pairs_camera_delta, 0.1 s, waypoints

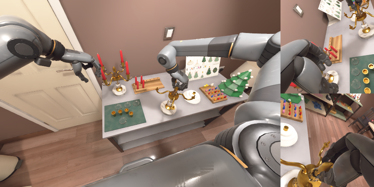R 232 -42 588, 2 64 77, 94 25 -23, 17, tips 16 31 123, 25 64 124, 6 64 124, -13 40 59. L -223 -79 430, 0 63 78, -71 55 -44, 39, tips 17 -19 124, 26 -75 125, 6 -75 125, -13 -40 67. Base. Head -16 50. Camera 689, 0 -64 -77

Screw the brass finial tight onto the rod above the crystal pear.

R: position x=+2 y=+1 z=-2 rotation rx=-0.2 ry=+24.0 rz=+29.4 grip=-14 thumb thumb_x=+3 thumb_y=+25 thumb_z=-9 index index_x=-1 index_y=-11 index_z=-3 middle middle_x=+0 middle_y=-10 middle_z=-4 ring ring_x=+0 ring_y=+1 ring_z=-1 | L: position x=+2 y=+0 z=-1 rotation rx=+0.0 ry=+0.3 rz=-0.2 grip=+1 thumb thumb_x=+0 thumb_y=+0 thumb_z=+0 index index_x=+0 index_y=+0 index_z=+0 middle middle_x=+0 middle_y=+0 middle_z=+0 ring ring_x=+0 ring_y=+0 ring_z=+0 | head pan=-0.8 tilt=+0.0
